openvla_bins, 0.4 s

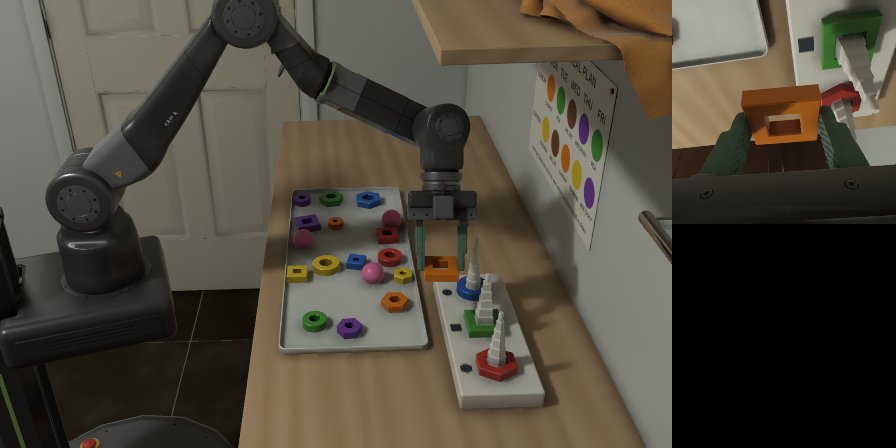R 174 65 1204, 0 100 7, 100 0 -6, 54. Base. Camera 1619, -3 -87 -50

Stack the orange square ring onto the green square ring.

178 115 112 128 120 123 95 128 128 128
